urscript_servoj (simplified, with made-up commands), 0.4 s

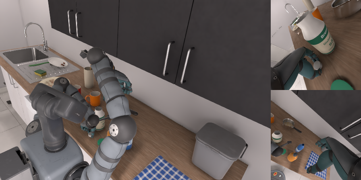R joints 159 15 -91 72 -62 106 -119, 324 -15 445, 0 0 -100, 100 0 0, 90, tips 15 -5 124, 21 99 126, 4 99 125, -12 100 122, -28 99 105. L joints -58 143 44 130 79 -90 159, 361 231 15, 1 1 -100, -29 -96 -1, 30, tips 15 -21 125, 24 -65 126, 7 -67 127, -10 -40 66, -22 -39 59. Torso joints 707. Camera -140 -519 872, 66 56 -51, 68 -73 9
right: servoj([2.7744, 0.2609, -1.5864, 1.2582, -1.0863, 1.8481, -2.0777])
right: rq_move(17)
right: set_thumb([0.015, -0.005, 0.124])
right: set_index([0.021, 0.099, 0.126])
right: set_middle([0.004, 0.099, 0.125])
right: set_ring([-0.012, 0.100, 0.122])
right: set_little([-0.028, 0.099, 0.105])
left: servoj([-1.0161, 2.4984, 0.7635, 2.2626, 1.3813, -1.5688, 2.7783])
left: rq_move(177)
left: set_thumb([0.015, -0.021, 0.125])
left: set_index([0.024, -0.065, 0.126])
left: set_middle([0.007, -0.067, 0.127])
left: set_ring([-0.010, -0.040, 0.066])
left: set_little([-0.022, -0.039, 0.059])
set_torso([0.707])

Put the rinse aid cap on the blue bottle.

right: servoj([2.7747, 0.2611, -1.5864, 1.2571, -1.0863, 1.8488, -2.0786])
right: rq_move(19)
right: set_thumb([0.015, -0.005, 0.125])
right: set_middle([0.004, 0.100, 0.125])
right: set_ring([-0.013, 0.100, 0.122])
left: servoj([-1.0226, 2.4976, 0.7637, 2.2655, 1.3839, -1.5591, 2.7827])
left: rq_move(223)
left: set_thumb([0.016, -0.038, 0.121])
left: set_index([0.023, -0.056, 0.123])
left: set_middle([0.006, -0.057, 0.122])
left: set_ring([-0.010, -0.040, 0.063])
left: set_little([-0.021, -0.039, 0.057])
